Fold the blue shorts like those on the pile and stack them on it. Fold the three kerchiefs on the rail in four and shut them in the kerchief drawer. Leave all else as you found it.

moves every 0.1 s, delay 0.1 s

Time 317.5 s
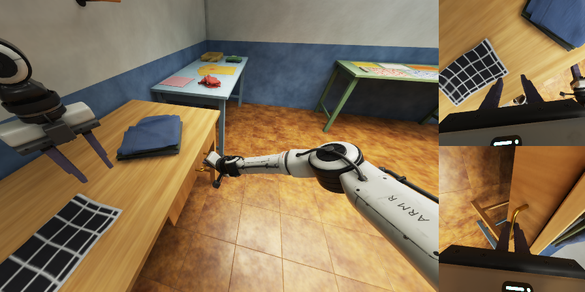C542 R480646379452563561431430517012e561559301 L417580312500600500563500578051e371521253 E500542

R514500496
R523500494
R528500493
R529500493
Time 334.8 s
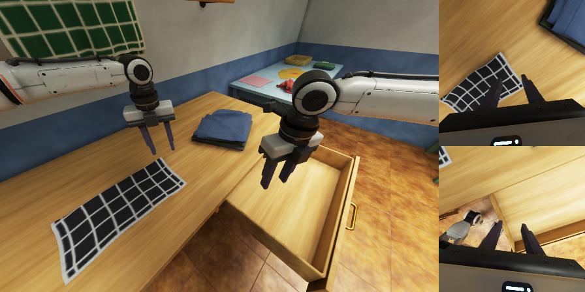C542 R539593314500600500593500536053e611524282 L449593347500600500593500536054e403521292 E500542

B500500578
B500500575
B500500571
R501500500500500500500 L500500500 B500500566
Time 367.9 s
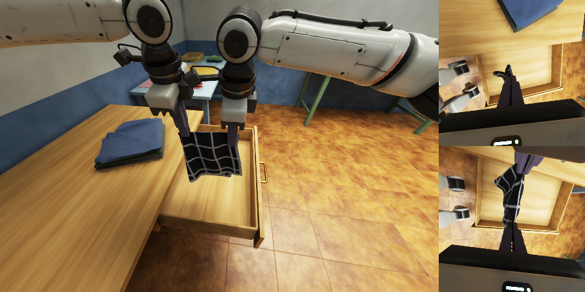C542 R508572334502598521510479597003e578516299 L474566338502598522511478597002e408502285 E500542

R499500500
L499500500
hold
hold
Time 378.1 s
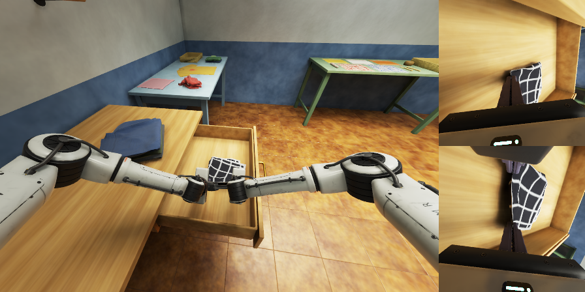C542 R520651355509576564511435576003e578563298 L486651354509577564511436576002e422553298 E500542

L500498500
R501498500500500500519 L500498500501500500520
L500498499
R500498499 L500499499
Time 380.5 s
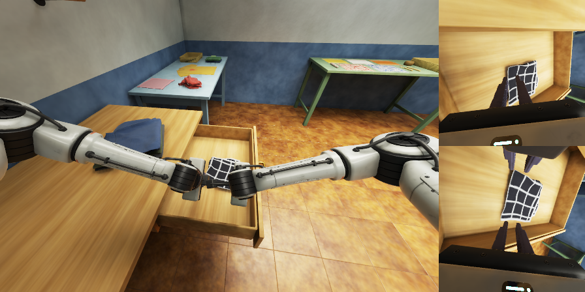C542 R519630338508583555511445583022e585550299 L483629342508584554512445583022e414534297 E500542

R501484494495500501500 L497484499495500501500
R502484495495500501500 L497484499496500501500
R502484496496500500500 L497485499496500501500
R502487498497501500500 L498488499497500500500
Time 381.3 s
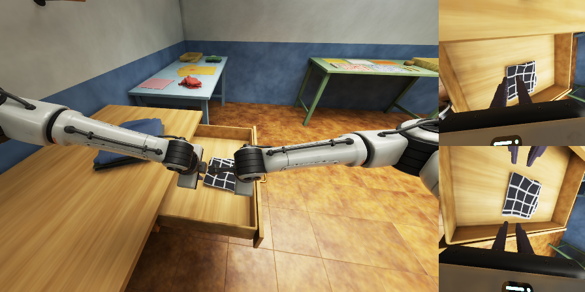C542 R520619335507588547512453587022e589543299 L481619341507588547513453587022e411525295 E500542

hold
R502491502502500500500 L498491501502500500503
R505480504505500499505 L496481502505500499505
R509469507508500499500 L496470503508500499500e490484492
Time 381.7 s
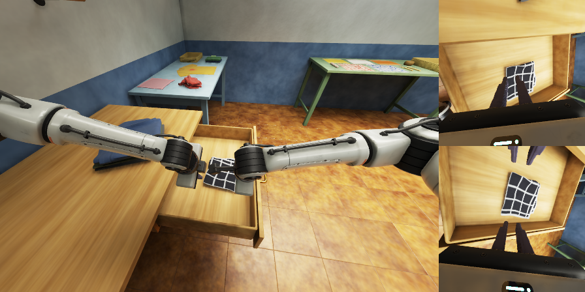C542 R521617336507587548512451586022e589542298 L480616341507587549513451586022e410524295 E500542

R514463509510500499509e513480495 L496463505510500498504e490480490
R519461511510500499500e516479492 L497461505510499498500e490483490
R522463513511500498500e517483490 L499463505510499499500
R522466514512498499500e523486486 L501465505512498499500
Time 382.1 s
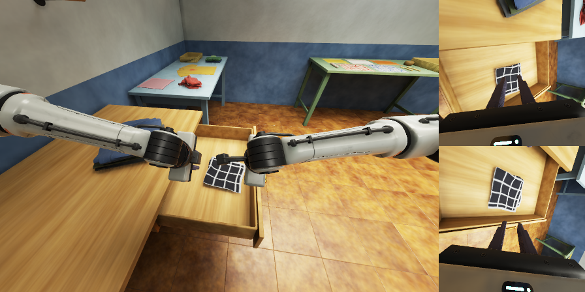C542 R528601340508579561511439578031e595534296 L479601343508579561511439578031e406517291 E500542

R524467514512496499505 L501467505513496499505
R526470515513494499500 L504470506513493500500
R528472516513493500500 L508472507513492501500
R530474517513492500500 L512474506513492501500
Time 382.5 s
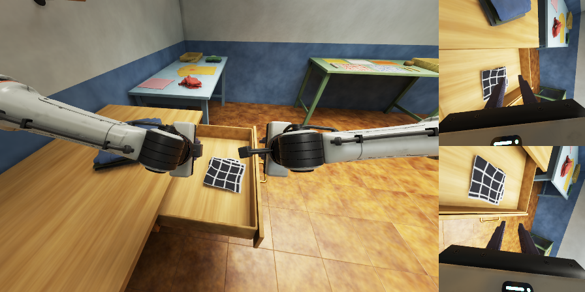C542 R538587347504566575505425566036e607529288 L480587345503566575505425566036e407513290 E500542

R532475517512492500504 L515475506512493500504
R532477517511493500500 L517477506511493500500e534492508
R533479517511494500500 L518478506511493500500
R534480517511494500500 L519480505511493500500
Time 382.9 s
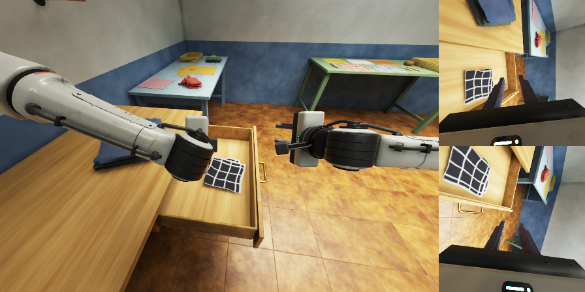C542 R552576354494552585499414552040e624531272 L486576348494551586499414551040e420510294 E500542

R535481517511494500503 L520482505510494500503
R535482517510494501500 L520482505510494501500
R534484516509494501500 L520483505510494501500
R528487513508495500500 L517488504508496500500
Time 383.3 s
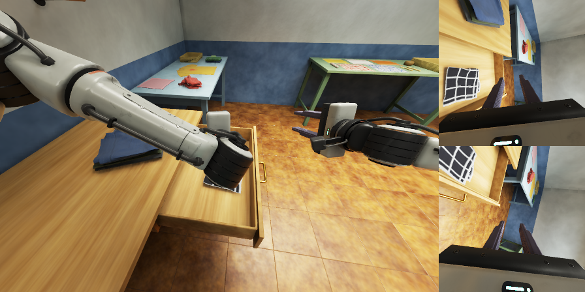C542 R567568362486538592496407538043e634534254 L495567350485537592496407537043e436509296 E500542

R520491509506497500500 L512492503505497500500
R509495505 L506495502
L502498500501500500500
R500500500
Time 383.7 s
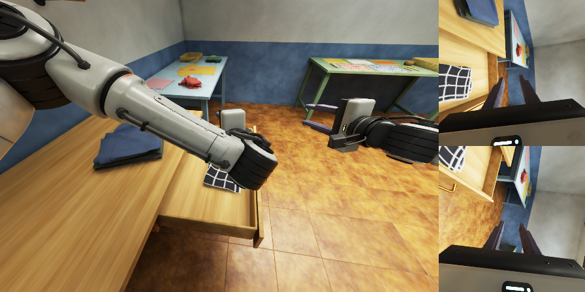C542 R574565365482531593495405531043e636536246 L500564351481532593494405531043e445510297 E500542

R500500500
hold
B500500504
B500500512
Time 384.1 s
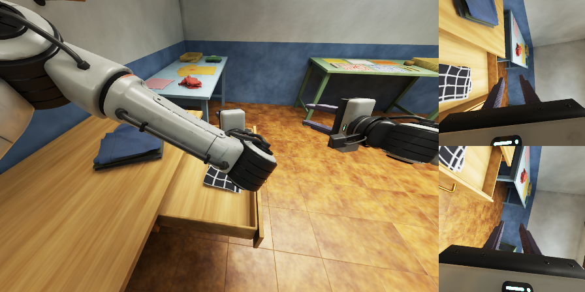C542 R575565365482531593495405531043e636536246 L500564351482531593495405531043e445510297 E500542

B500500521
R499500500 B500500529
R499500501500499500500 B500500536
L499500500 B500500543
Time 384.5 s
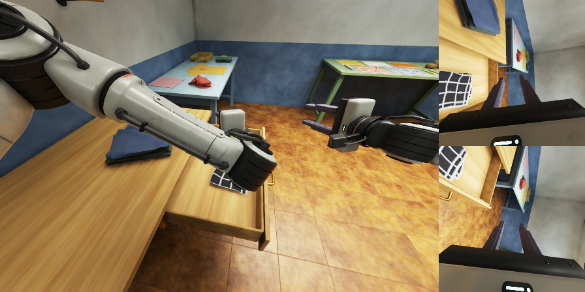C542 R574565365482531593495405531043e637536245 L499564351482531593495405531043e446510297 E500542

R499500500 B500500551
R499500500 B500500557
B500500563
B500500568
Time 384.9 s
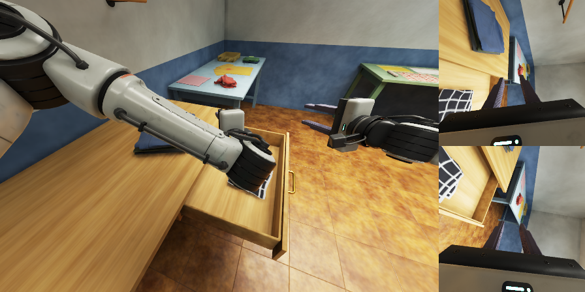C542 R574565366481531593494405531043e637536243 L499564351482531593494405531043e447510298 E500542

R499500500 L499500500 B500500572
L499500500500499500500 B500500576
B500500579
B500500580
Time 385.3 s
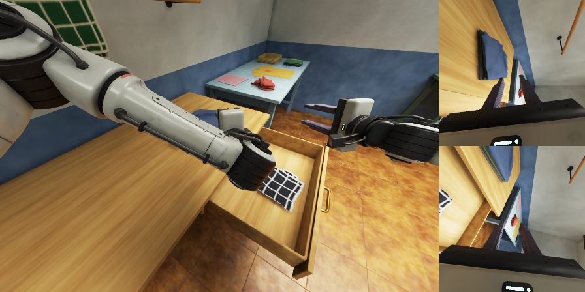C542 R574565366481531593494405531043e637536243 L499564351481531593494405531043e447510298 E500542

B500500581
B500500581
B500500581
B500500579
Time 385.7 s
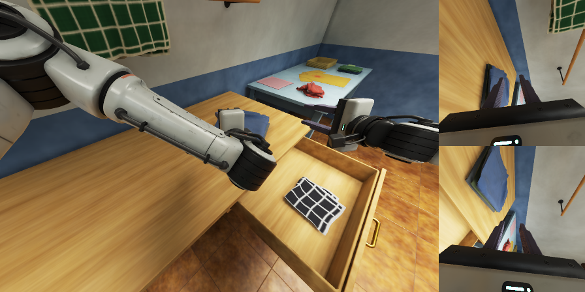C542 R574565366482531593494405531043e637536243 L499564351481531593494405531043e448510298 E500542

B500500577
B500500573
B500500569
B500500564
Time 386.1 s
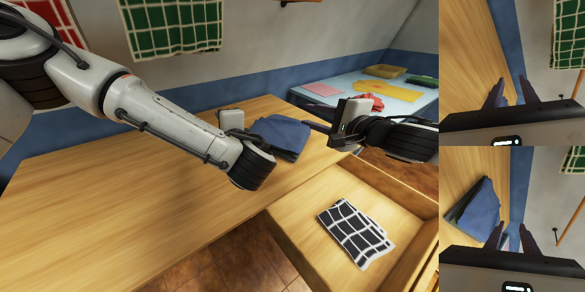C542 R574565366482531593494405531043e637536243 L499564351481531593494405531043e447510298 E500542

L500500500500500500500 B500500559
R501500500 B500500552
L501500500 B500500545
R501500499 B500500538
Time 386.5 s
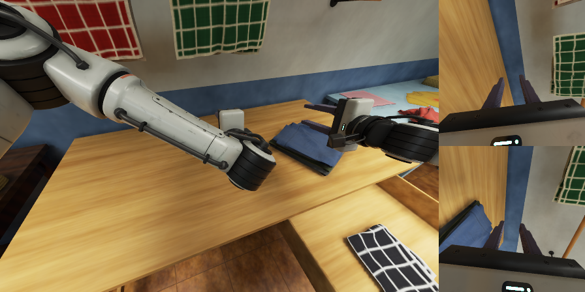C542 R574565366482531593494405531043e637536245 L499564351481531593494405531043e446510298 E500542

R501500499 B500500531
B500500523
B500500514
R502500499 L501500500 B500500506
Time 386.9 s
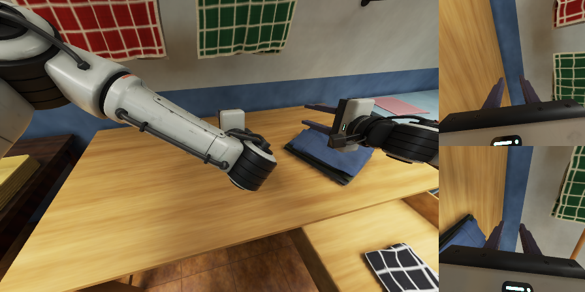C542 R574565366482531593494405531043e636536246 L499564351481531593494405531043e446510297 E500542

hold
hold
hold
L500500500
hold
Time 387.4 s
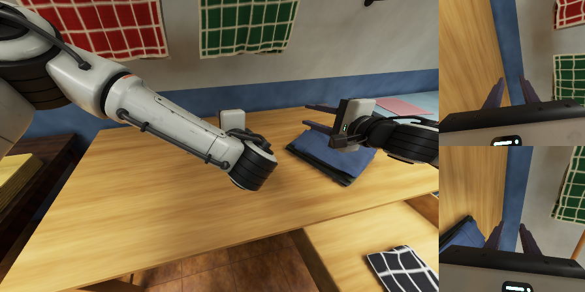C542 R574565365482531593494405531043e636536246 L500564351481531593494405531043e445510297 E500542

hold
R499497505503500501500 L499497504503500501500
R497493510507500501500 L498494508507500501500
R495490516511500502500 L496490513512500502500
R494486520515499503500 L495488516515499503500
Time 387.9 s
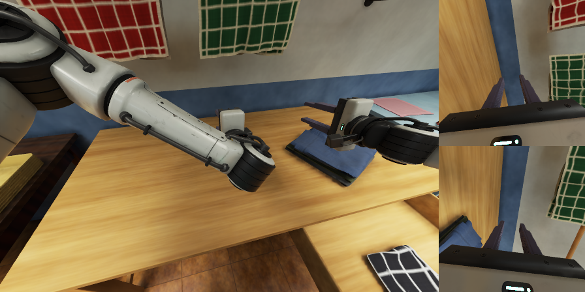C542 R574563368481524595496403524043e636537248 L499562354481524595495403524043e446510297 E500542

R494485522516499503500 L495487518515499503500
R493484522516499503500 L494486519515500503500
R492483522516499503500 L494486519516500503500
R493483522516500503500 L494485520516499503500
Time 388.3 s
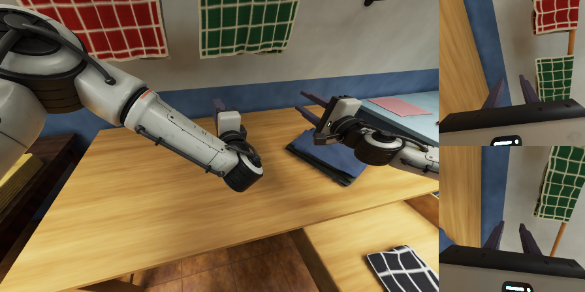C542 R571556378479501598501400501043e633541255 L496556362479500598500400500043e449511297 E500542

R494483523516500503500 L495485520516499503500e511505500
R493482523517499503500 L495485520516500503500
R493482523517499503500e483515526 L494485520515500503500e505512503
R493482524516500503500 L494485521515500503500e498519506
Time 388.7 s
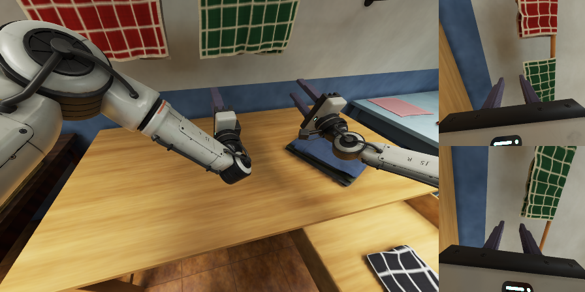C542 R568549388479476595506403477043e628549265 L494550371479475595505403476043e454514297 E500542

R493481524516500503500 L494485522516500503500e496524507
R494482524516500503500 L494485522516500503500e496524506
R494482525516500503500 L494484522515500504500e495526506
R493482525515500503500 L495484522515500504500e494526504
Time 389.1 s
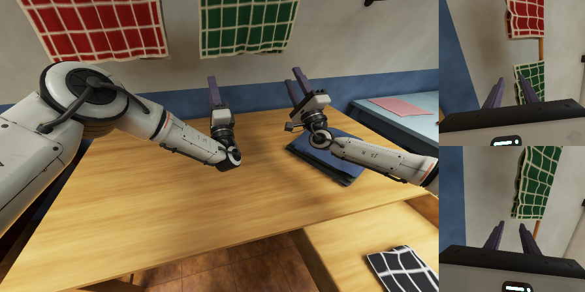C542 R565541399481453586510412454043e618555277 L491543380480453586510412454043e453524300 E500542

R494485521512500502500 L495488519512501503500e496526504
R497489515508500502500 L497491513508501502500e496520503
R500494507504501501500 L499495506504500501500
hold
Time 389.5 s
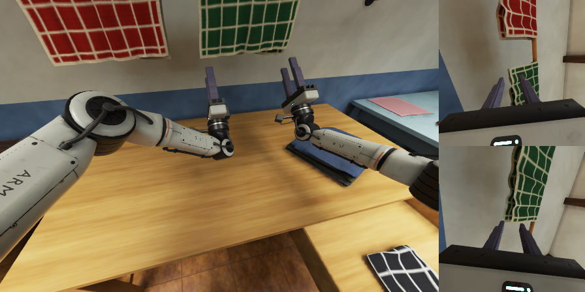C542 R562535407482439577514421440043e604557288 L489538387482439577513421440043e451534301 E500542

L501500500
R500500500500500500500
hold
hold
R500498502 L499499502
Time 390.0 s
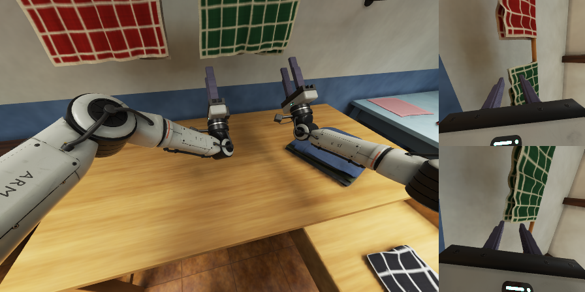C542 R562535407482438577513421440043e603558289 L489538388483439577514421440043e451535301 E500542

R499495504 L498497504e496503501
R498493506 L497494506e494502501
R498491508 L497493508e494503501
R498490508 L497492509e494503501
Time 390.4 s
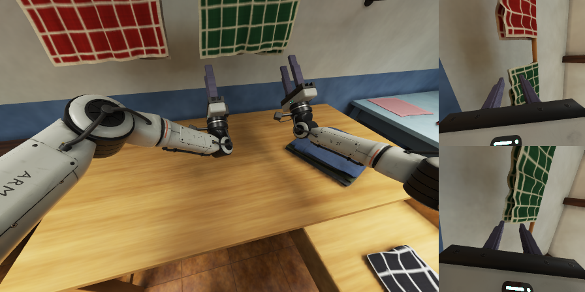C542 R562533409483438577513421440043e602557290 L488537389482439577514421440043e449536302 E500542

R498490508 L497493509e495503501
R498490508500500501500 L498492508e496500500
R498490509 L498492508e496500500
R498490509 L498491509e495501500
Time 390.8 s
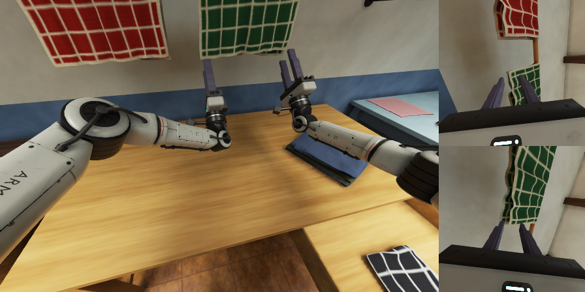C542 R561528412483438577514421440043e599555292 L487533393482439577514421440043e447537302 E500542

R498490508 L497490509e496500500
R498491508 L498491508e497500500
R498490509 L498491509e499500500
R498490509 L498491508e498500500
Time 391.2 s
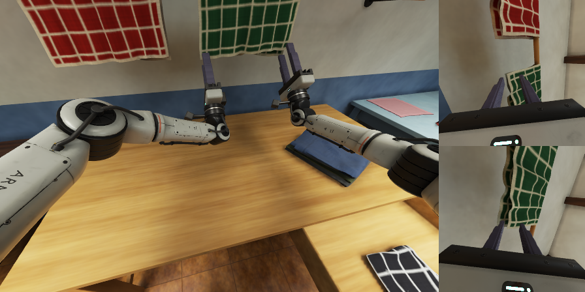C542 R560525416483438577514421440043e596553294 L486529397483439577514421440043e446537302 E500542

R498490508 L499489507e499497500
R499489507 L498488507
R499491507 L499490507
R499493507 L499493507
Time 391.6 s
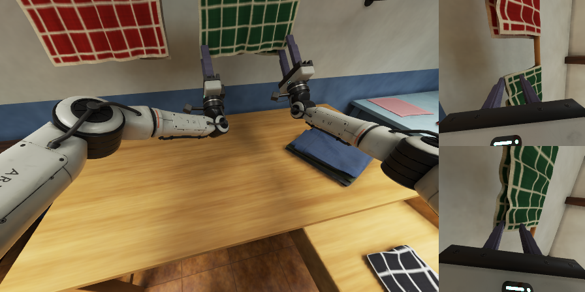C542 R559519420483438577514421440043e592550297 L485524400483439577514421440043e446536302 E500542

R499494505 L500495505
R499497503
L500499501
R500501500
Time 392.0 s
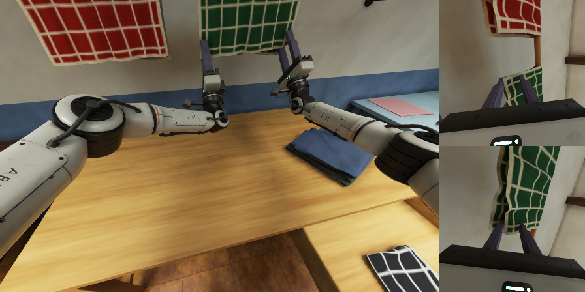C542 R559517422483438577514421440043e589549298 L485522402483439577514421440043e447535302 E500542

hold
hold
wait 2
R500501501500500500497 L500501500500500500497
R500502501500500500490 L500502501501500500489
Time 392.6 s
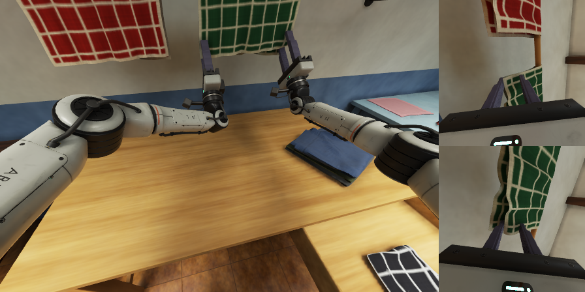C542 R559517422483438577514421440043e589549298 L485522403483439577514421440043e447535302 E500542

R499503501 L500503502
R499503502500500500493 L500503502500500500482
R499503502 L499503502
R500503502500500499493 L499503502500500500490
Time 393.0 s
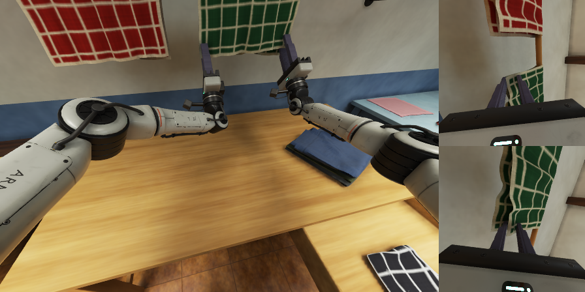C542 R559518423483438577514421440026e588549298 L485523403483438577514421440025e447537302 E500542

R500503503 L500503502
R499503503500500500494 L500503502500500500494
R499503502 L499504503
R500503502500500500495 L499504503500500500495
